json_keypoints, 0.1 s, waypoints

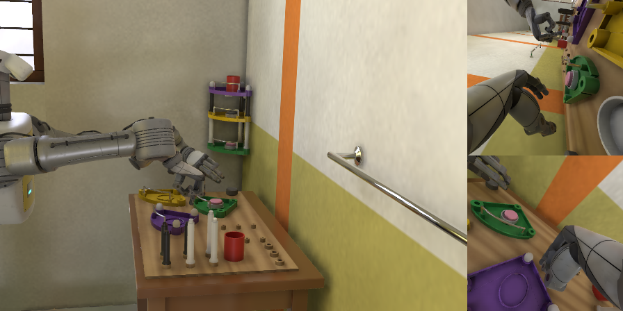R 618 72 89, 1 1 -100, 100 6 1, 0, tips 22 48 87, 18 52 135, 6 47 80, -11 43 72. L 753 334 91, 75 -31 -58, 5 90 -43, 64, tips 12 -11 134, 26 -91 136, 7 -90 136, -11 -43 72. Base. Camera 364 -1765 663, 20 95 -22, 98 -20 3
{"right": {"points": [616.6, 70.4, 209.3, 607.8, 71.1, 89.2, 627.7, 72.3, 89.4], "thumb": [22.5, 47.6, 86.6], "index": [18.5, 52.3, 134.7], "middle": [6.5, 47.1, 80.4], "ring": [-11.0, 43.4, 71.7]}, "left": {"points": [662.6, 371.5, 160.2, 754.8, 371.6, 72.7, 750.7, 296.1, 108.3], "thumb": [12.0, -10.8, 134.2], "index": [26.0, -90.7, 135.9], "middle": [6.8, -90.4, 136.0], "ring": [-10.8, -43.0, 71.7]}, "base": [0.0, 0.0, 0.000]}

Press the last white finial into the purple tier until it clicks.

{"right": {"points": [577.8, 11.6, 208.1, 569.2, 16.3, 88.1, 587.2, 7.7, 88.2], "thumb": [22.6, 47.6, 86.9], "index": [18.2, 52.4, 135.2], "middle": [6.3, 46.9, 79.8], "ring": [-11.0, 43.1, 72.1]}, "left": {"points": [663.3, 371.9, 159.3, 755.2, 371.4, 71.5, 751.1, 295.9, 107.6], "thumb": [12.4, -10.3, 134.2], "index": [26.0, -90.8, 135.9], "middle": [6.8, -90.5, 136.0], "ring": [-10.8, -43.0, 71.6]}, "base": [0.0, 0.0, 0.001]}
